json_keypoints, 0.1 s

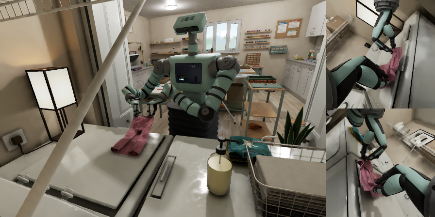R 374 -213 92, 33 31 -89, 41 81 43, 0, tips 13 31 105, 19 41 105, 2 40 105. L 336 -124 94, 41 6 -91, -85 39 -36, 0, tips 14 -27 105, 19 -39 104, 4 -40 105. Base. Camera 1015 464 470, -76 -55 -35, -57 82 -6
{"right": {"points": [334.2, -249.9, 199.5, 369.9, -221.0, 88.1, 378.1, -204.9, 96.7], "thumb": [12.6, 30.7, 105.0], "index": [18.6, 41.4, 105.3], "middle": [1.8, 39.9, 105.3]}, "left": {"points": [286.5, -130.8, 203.2, 327.7, -120.2, 90.6, 344.6, -128.1, 97.8], "thumb": [14.0, -26.8, 105.2], "index": [18.9, -39.0, 104.4], "middle": [4.0, -39.7, 105.2]}, "base": [0.0, 0.0, 0.000]}

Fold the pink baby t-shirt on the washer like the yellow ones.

{"right": {"points": [329.5, -249.2, 204.9, 366.2, -219.8, 94.1, 374.4, -203.8, 102.8], "thumb": [15.6, 58.6, 92.0], "index": [14.8, 22.7, 95.4], "middle": [4.3, 31.7, 100.7]}, "left": {"points": [282.5, -130.2, 208.9, 324.5, -119.1, 96.6, 341.4, -127.1, 103.9], "thumb": [13.8, -40.7, 100.9], "index": [16.8, -31.5, 100.9], "middle": [3.5, -36.3, 103.2]}, "base": [0.1, 0.1, 0.000]}
